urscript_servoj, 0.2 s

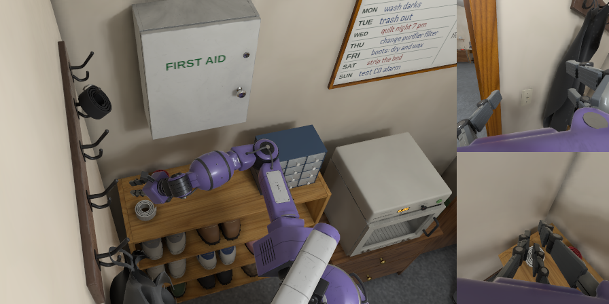R joints -40 89 72 116 -123 70 68, 498 -612 214, 56 -50 -66, -69 -73 -3, 12. L joints 43 74 61 134 -83 76 44, 428 267 498, 84 -53 -7, -48 -81 35, 128. Torso joints 429. Camera 525 312 1601, -23 -57 -78, -95 30 7
servoj([-0.6972, 1.5472, 1.2577, 2.0180, -2.1514, 1.2165, 1.1912]) # right
rq_move(231) # right
servoj([0.7419, 1.2935, 1.0631, 2.3314, -1.4562, 1.3295, 0.7664]) # left
rq_move(0) # left
set_torso([0.429])

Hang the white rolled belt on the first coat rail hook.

servoj([-0.6974, 1.5453, 1.2557, 2.0209, -2.1538, 1.2156, 1.1932]) # right
rq_move(253) # right
